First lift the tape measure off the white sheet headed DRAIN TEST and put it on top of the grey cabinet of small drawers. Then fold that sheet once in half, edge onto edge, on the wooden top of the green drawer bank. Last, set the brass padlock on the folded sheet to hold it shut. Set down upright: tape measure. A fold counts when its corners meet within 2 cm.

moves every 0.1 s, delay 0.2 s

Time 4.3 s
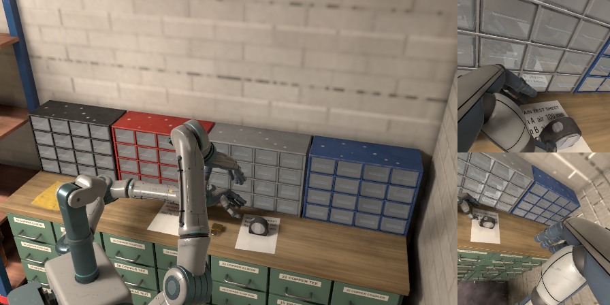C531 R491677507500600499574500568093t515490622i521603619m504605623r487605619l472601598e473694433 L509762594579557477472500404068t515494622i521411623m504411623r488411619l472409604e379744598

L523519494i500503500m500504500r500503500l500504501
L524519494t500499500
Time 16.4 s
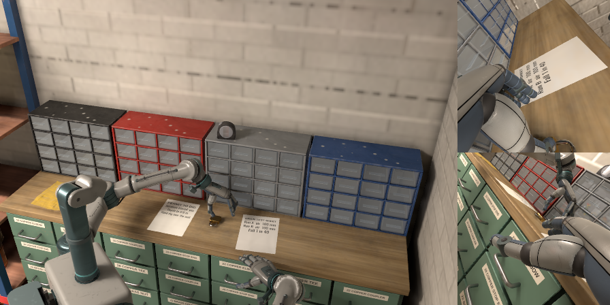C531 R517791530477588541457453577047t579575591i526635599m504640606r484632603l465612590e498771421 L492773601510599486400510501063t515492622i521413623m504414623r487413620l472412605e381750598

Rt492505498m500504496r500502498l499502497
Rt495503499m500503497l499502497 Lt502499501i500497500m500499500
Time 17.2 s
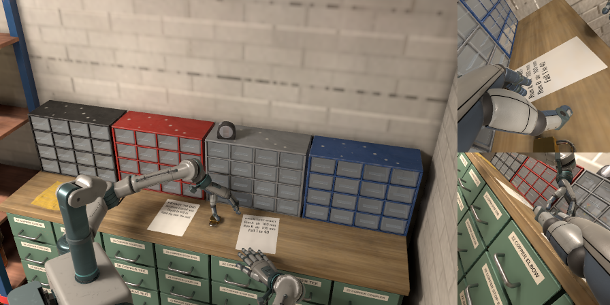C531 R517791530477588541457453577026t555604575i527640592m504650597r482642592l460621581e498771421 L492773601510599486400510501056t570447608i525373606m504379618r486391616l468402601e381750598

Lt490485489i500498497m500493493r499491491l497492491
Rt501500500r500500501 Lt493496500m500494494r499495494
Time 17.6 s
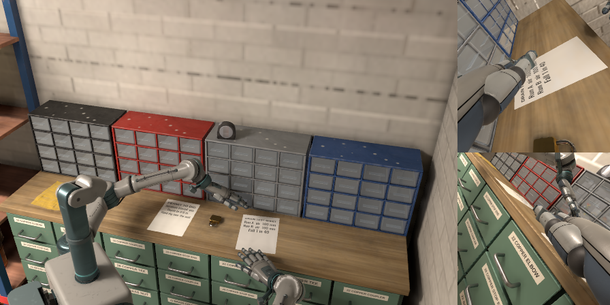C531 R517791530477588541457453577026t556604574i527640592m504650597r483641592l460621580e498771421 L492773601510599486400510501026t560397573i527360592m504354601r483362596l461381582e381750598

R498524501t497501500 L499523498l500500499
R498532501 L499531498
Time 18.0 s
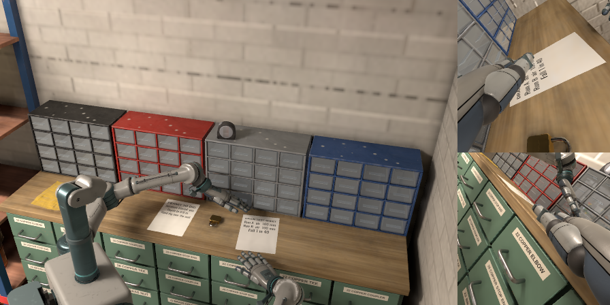C531 R517797530477588541457453577026t556604574i527640592m504650597r483642593l460621580e498773421 L492778600510599486400510501026t555396574i527360592m504350597r482358593l461380582e379751598

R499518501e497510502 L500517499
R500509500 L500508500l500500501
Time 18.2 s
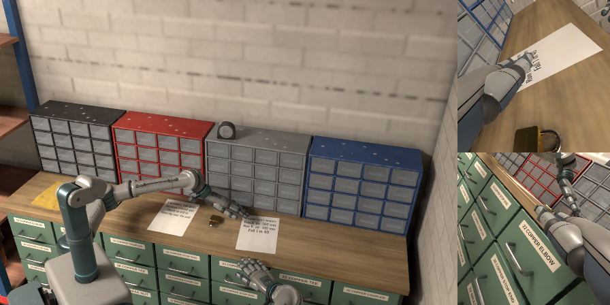C531 R516806531477588541457453577026t554604574i527640592m504650597r482642592l460621580e497777421 L492787600510599486400510501026t555396574i527360592m504350597r482358593l461380581e378754599

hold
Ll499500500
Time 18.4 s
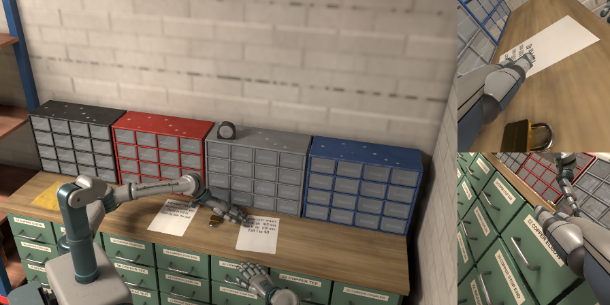C531 R516809531477588541457453577026t555604574i527640592m504650597r482642592l460621580e496778422 L492790600510599486401510501026t555396574i527360592m504350597r482358593l461380581e378755599

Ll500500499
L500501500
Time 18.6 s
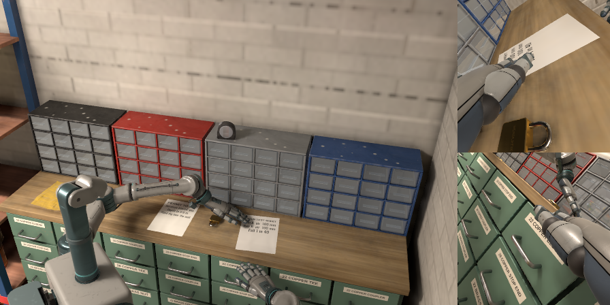C531 R516809531477588541457453577026t555604574i527640592m504650597r482642592l460621580e496778422 L492790600510599486401510501026t555396574i527360592m504350597r482358593l460380582e378755599

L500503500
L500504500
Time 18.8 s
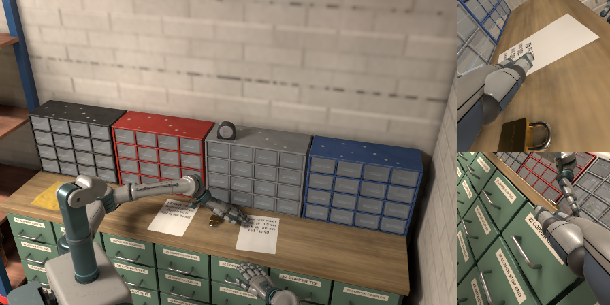C531 R516809531477588541457453577026t555604574i527640592m504650597r482642592l460621580e496778422 L492790600510599486401510501026t555396574i527360592m504350597r482358593l460380581e378755599

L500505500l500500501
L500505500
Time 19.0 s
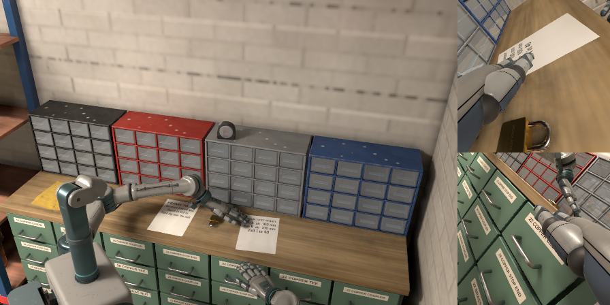C531 R516809531477588541457453577026t555604574i527640592m504650597r482642592l460621580e496778422 L492791600510599486400510501026t555396574i527360592m504350597r482358593l460380581e378755599

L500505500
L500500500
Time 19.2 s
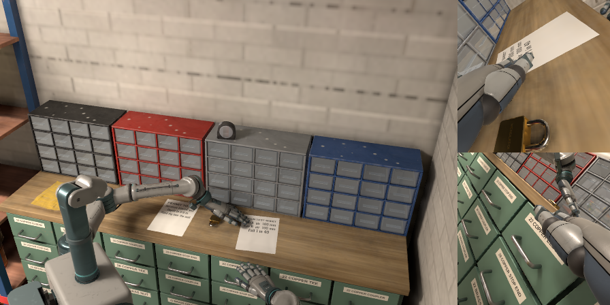C531 R516809531477588541457453577026t555604574i527640592m504650597r482642592l460621580e496778422 L492792600510598486401510501027t555396574i527360592m504350596r482358593l460380581e378756599

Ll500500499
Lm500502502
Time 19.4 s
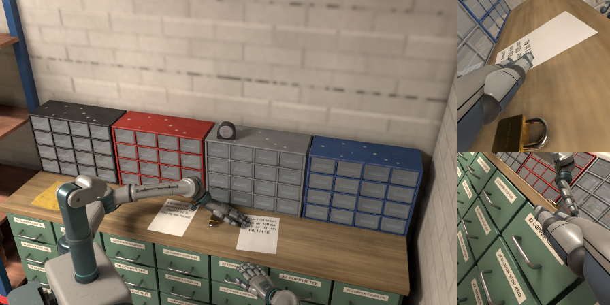C531 R516809531477588541457453577026t555604574i527640592m504650597r482642592l460621580e496778422 L492792600510598486401511501027t555396574i527360592m504349596r483358592l460380581e377756599

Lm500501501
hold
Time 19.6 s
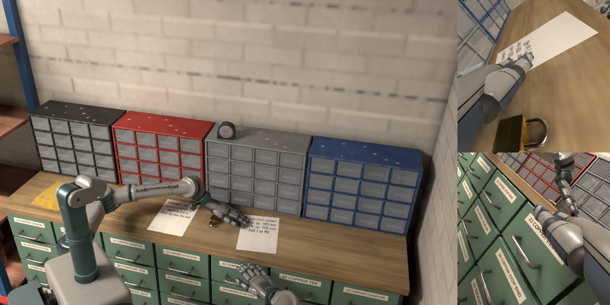C531 R516809531477588541457453577026t555604574i527640592m504650597r482642592l460621580e496778422 L492792600510598486401510501027t555396574i527360592m504350596r483358592l460380581e377755599

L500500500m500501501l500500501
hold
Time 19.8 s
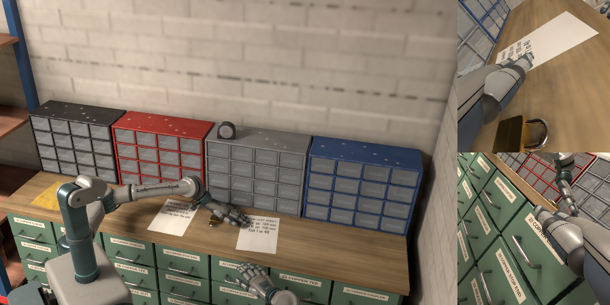C531 R516809531477588541457453577026t555604574i527640592m504650597r482642592l460621580e496778422 L492792600510598486401510501027t555396574i527360592m504350596r483358592l460380581e378755599

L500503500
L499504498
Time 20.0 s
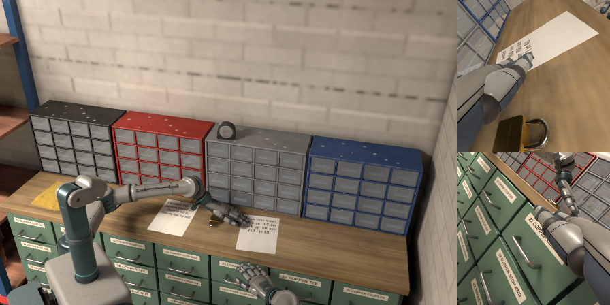C531 R516809531477588541457453577026t555604574i527640592m504650597r482642592l460621580e496778422 L492792600510598486401510501027t555396574i527360592m504350596r483358592l460380581e378755599

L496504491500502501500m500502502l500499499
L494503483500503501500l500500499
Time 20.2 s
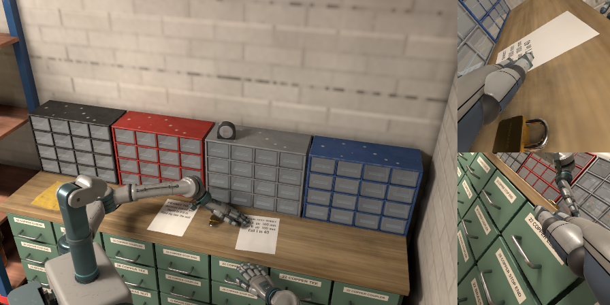C531 R516809531477588541457453577026t555604574i527640592m504650597r482642592l460621580e496778422 L492792600510598486401511501027t555396574i527360592m504349596r482358592l460380582e377755599

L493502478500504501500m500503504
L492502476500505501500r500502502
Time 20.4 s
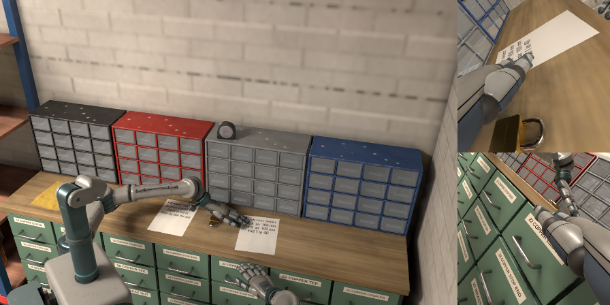C531 R516809531477588541457453577026t555604574i527640592m504650597r482642592l460621580e496778422 L491792598510598486401511503027t555396574i527360592m504349595r482357591l460380581e376755599

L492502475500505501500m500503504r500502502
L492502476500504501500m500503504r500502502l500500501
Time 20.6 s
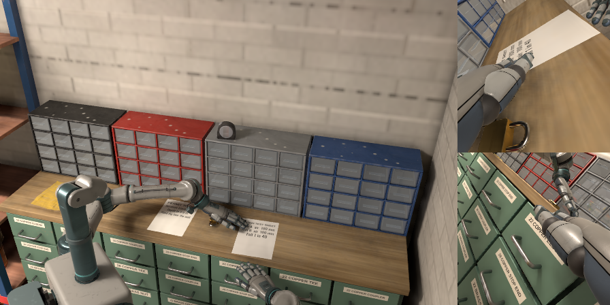C531 R516809531477588541457453577026t555604574i527640592m504650597r482642592l460621580e496778422 L489792593510598486401511506027t555396574i527360592m504349595r482358592l460380581e374755599

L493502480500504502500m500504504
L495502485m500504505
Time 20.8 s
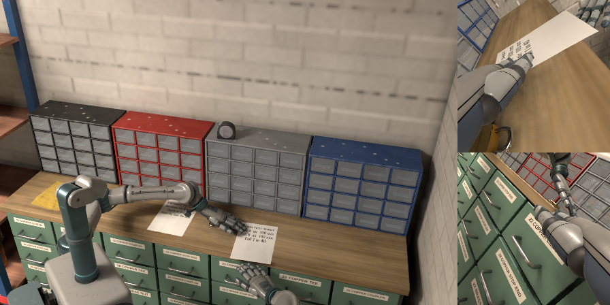C531 R516809531477588541457453577026t555604574i527640592m504650597r482642592l460621580e496778422 L488792587510599486401511509027t555396574i527360592m504349596r482358592l460380581e372755599

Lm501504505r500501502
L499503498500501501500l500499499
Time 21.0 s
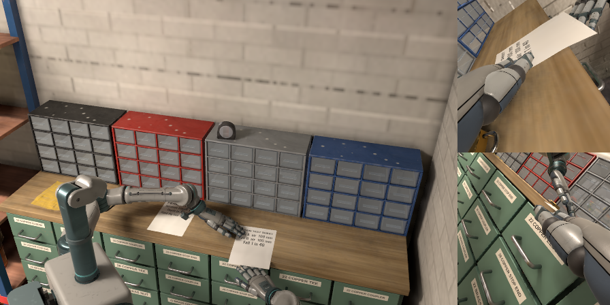C531 R516809531477588541457453577026t555604574i527640592m504650597r482642592l460621580e496778422 L486792584509599486401511511027t555396574i527360592m504349596r482359592l460380581e372754599

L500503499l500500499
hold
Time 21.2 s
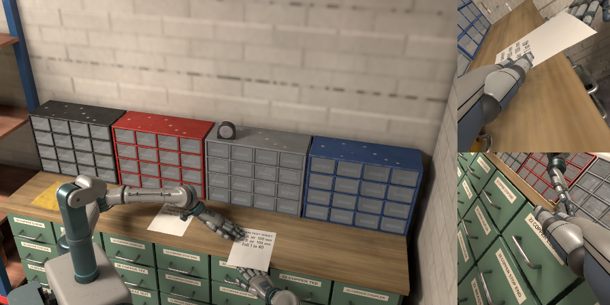C531 R516809531477588541457453577026t555604574i527640592m504650597r482642592l460621580e496778422 L486792583509599486401511512027t555396574i527360592m504350596r482358593l461380582e371754599

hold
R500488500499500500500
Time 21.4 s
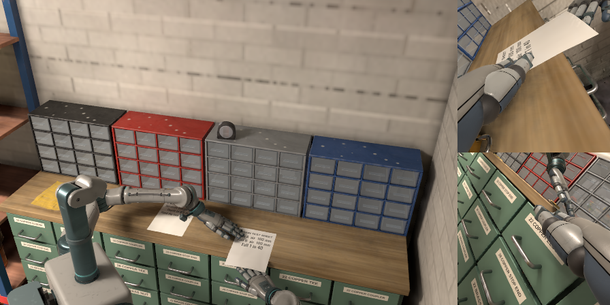C531 R516809531477588541457453577026t555604574i527640592m504650597r482642592l460621580e496778422 L486792583510599486401511512027t555396574i527360592m504350596r482358593l461380581e371754599

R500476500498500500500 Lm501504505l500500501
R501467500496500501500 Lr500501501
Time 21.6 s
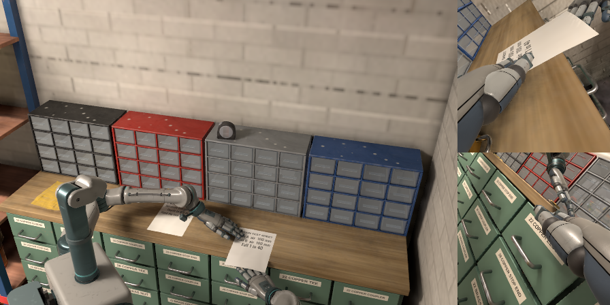C531 R516809531477588541457453577026t555604574i527640592m504650597r482642592l460621580e497777422 L486792582510599486401511512027t555396574i527360592m504350596r482358593l461380581e371754599

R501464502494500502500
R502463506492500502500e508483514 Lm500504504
